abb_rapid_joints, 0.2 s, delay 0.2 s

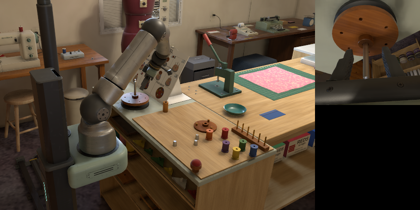R joints -8 44 36 90 3 60 72, 445 367 118, -36 29 -89, -60 -80 -2, 47. Torso joints 566. Base. Camera -342 -1039 786, 48 76 -44, 85 -52 3
MoveAbsJ [-7.6,43.9,36.2,89.8,3.0,59.8,71.8], vmax, fine, tool0;
g_MoveTo 47.0;
Set_torso [565.5];
Set_base [0.0,0.0,0.0];

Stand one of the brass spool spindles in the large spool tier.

MoveAbsJ [-1.5,40.4,34.9,87.0,-1.2,67.8,61.5], vmax, fine, tool0;
g_MoveTo 20.0;
Set_base [0.0,0.2,0.0];
